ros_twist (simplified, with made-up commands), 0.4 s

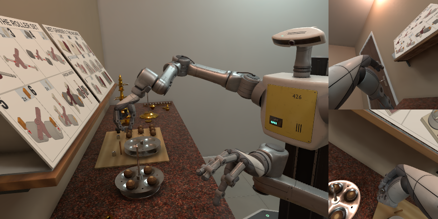R 725 -343 218, 5 12 -99, 94 -35 1, 14, tips 16 34 134, 26 65 135, 7 64 135, -12 47 60. L 722 213 237, 89 2 -46, -44 -23 -87, 104, tips 9 10 133, 25 -111 135, 7 -113 136, -11 -44 71. Base. Camera 1027 575 558, -46 -85 -27, -87 49 -5

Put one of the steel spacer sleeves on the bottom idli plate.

right_twist: {linear: {x: 0.014, y: 0.249, z: 0.068}, angular: {x: -0.02, y: 0.01, z: 0.33}}
right_gripper: {position: 0.000}
right_thumb: {thumb_x: 0.000, thumb_y: 0.000, thumb_z: 0.000}
right_index: {index_x: 0.000, index_y: 0.000, index_z: 0.000}
right_middle: {middle_x: 0.000, middle_y: 0.000, middle_z: 0.000}
right_ring: {ring_x: 0.000, ring_y: 0.000, ring_z: 0.000}
left_twist: {linear: {x: 0.000, y: 0.001, z: 0.000}, angular: {x: 0.00, y: 0.00, z: 0.00}}
left_gripper: {position: 0.104}
left_thumb: {thumb_x: 0.000, thumb_y: 0.000, thumb_z: 0.000}
left_index: {index_x: 0.000, index_y: 0.000, index_z: 0.000}
left_middle: {middle_x: 0.000, middle_y: 0.000, middle_z: 0.000}
left_ring: {ring_x: 0.000, ring_y: 0.000, ring_z: 0.000}
cmd_vel: {linear: {x: 0.000, y: 0.000}, angular: {z: 0.000}}
